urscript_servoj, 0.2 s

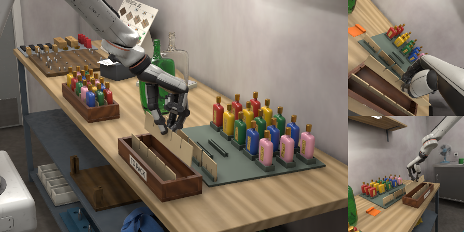R joints -28 25 108 -63 35 60, 638 208 134, -4 -19 -98, 100 -3 -4, 0, tips 21 58 176, 33 76 178, 9 76 177, -14 60 80, -31 59 72. Torso joints 538. Base. Camera -34 -1171 742, 42 84 -35, 89 -45 0
servoj([-0.4810, 0.4400, 1.8845, -1.1031, 0.6112, 1.0539])
rq_move(255)
set_thumb([0.021, 0.058, 0.176])
set_index([0.033, 0.076, 0.178])
set_middle([0.009, 0.076, 0.177])
set_ring([-0.014, 0.060, 0.080])
set_little([-0.031, 0.059, 0.072])
set_torso([0.538])
set_base([0.000, 0.000, 0.0000])

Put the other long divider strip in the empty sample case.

servoj([-0.4845, 0.4319, 1.9150, -1.0972, 0.6057, 1.0617])
set_thumb([0.024, 0.084, 0.166])
set_index([0.030, 0.062, 0.172])
set_middle([0.008, 0.065, 0.171])
set_ring([-0.014, 0.060, 0.079])
set_base([0.000, 0.000, -0.0002])
